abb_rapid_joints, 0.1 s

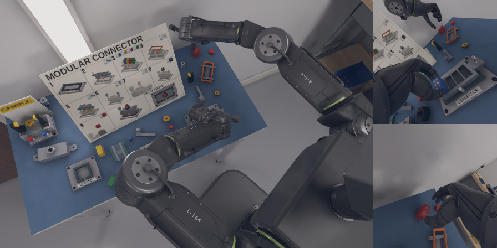R joints 96 14 -138 42 94 -76 112, 670 -309 916, 0 1 -100, 11 -99 -1, 41, tips 13 12 104, 20 66 105, 5 66 105, -8 34 56, -18 33 51. L joints 101 10 -118 115 46 -64 101, 440 -64 916, 3 2 -100, -93 37 -2, 28, tips 13 -19 104, 20 -59 105, 5 -60 105, -8 -34 52, -18 -33 47. Torso joints 724. Base. Camera 282 230 1711, 21 -28 -94, -73 -68 4
T_ROB_R: MoveAbsJ [96.2,14.3,-138.4,41.6,94.4,-76.1,111.7], vmax, fine, tool0;
T_ROB_R: g_MoveTo 41.5;
T_ROB_R: Set_thumb [12.8,12.2,104.4];
T_ROB_R: Set_index [20.0,66.0,105.2];
T_ROB_R: Set_middle [5.1,66.4,105.0];
T_ROB_R: Set_ring [-8.4,33.8,55.9];
T_ROB_R: Set_little [-18.1,32.8,50.6];
T_ROB_L: MoveAbsJ [101.1,9.7,-118.1,115.0,45.9,-64.4,101.1], vmax, fine, tool0;
T_ROB_L: g_MoveTo 28.0;
T_ROB_L: Set_thumb [12.8,-18.8,104.2];
T_ROB_L: Set_index [19.8,-59.3,105.2];
T_ROB_L: Set_middle [5.3,-59.6,104.9];
T_ROB_L: Set_ring [-8.4,-34.4,51.5];
T_ROB_L: Set_little [-18.1,-33.1,46.8];
Set_torso [724.3];
Set_base [0.0,0.0,0.0];

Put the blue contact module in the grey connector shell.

T_ROB_R: Set_thumb [13.0,12.1,104.3];
T_ROB_R: Set_index [20.0,66.5,104.9];
T_ROB_R: Set_middle [5.1,66.5,105.0];
T_ROB_R: Set_ring [-8.4,34.5,55.4];
T_ROB_R: Set_little [-18.0,32.8,50.7];
T_ROB_L: MoveAbsJ [98.4,12.1,-116.9,115.3,43.7,-63.7,100.4], vmax, fine, tool0;
T_ROB_L: g_MoveTo 13.0;
T_ROB_L: Set_thumb [16.8,-56.9,86.8];
T_ROB_L: Set_index [17.7,-39.1,98.4];
T_ROB_L: Set_middle [4.4,-40.4,97.0];
T_ROB_L: Set_ring [-8.4,-34.3,49.6];
T_ROB_L: Set_little [-17.4,-33.6,45.6];
Set_base [0.1,-0.2,0.0];
